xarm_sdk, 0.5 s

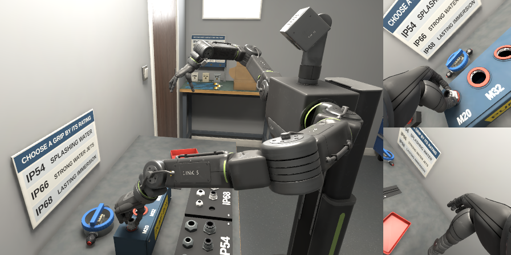R 447 -352 315, 0 0 -100, 100 0 0, 81, tips 13 -10 103, 18 89 104, 3 90 105, -11 90 102, -24 88 86. L 627 228 88, 0 0 -100, -96 28 0, 6, tips 15 -26 104, 14 -53 105, 6 -37 53, -8 -34 48, -18 -34 44. Base. Camera 522 782 590, -10 -92 -38, -99 10 1
right.set_servo_cartesian([446.6, -351.8, 314.9, -179.9, -0.1, 90.0])
right.set_gripper_position(850)
right.move_thumb(12.5, -10.4, 103.3)
right.move_index(17.8, 89.0, 104.3)
right.move_middle(3.3, 89.6, 105.3)
right.move_ring(-10.5, 89.9, 102.2)
right.move_little(-23.7, 87.8, 85.8)
left.set_servo_cartesian([626.9, 228.3, 88.0, -179.9, 0.2, -106.3])
left.set_gripper_position(61)
left.move_thumb(15.4, -26.3, 104.2)
left.move_index(14.3, -52.5, 104.7)
left.move_middle(5.7, -36.9, 53.1)
left.move_ring(-8.1, -34.2, 48.3)
left.move_little(-18.0, -34.1, 43.7)
base.move(0.0, 0.0, 0.0)

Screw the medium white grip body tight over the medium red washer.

right.set_servo_cartesian([446.9, -352.0, 314.6, -179.9, -0.1, 90.0])
left.set_servo_cartesian([624.9, 226.6, 106.9, -180.0, 0.1, -102.6])
left.set_gripper_position(97)
left.move_thumb(15.4, -23.2, 104.6)
left.move_index(13.8, -55.9, 104.9)
left.move_middle(5.7, -36.1, 54.0)
left.move_ring(-8.6, -33.7, 48.9)
left.move_little(-18.1, -33.3, 44.6)
base.move(0.1, 0.2, 0.0)
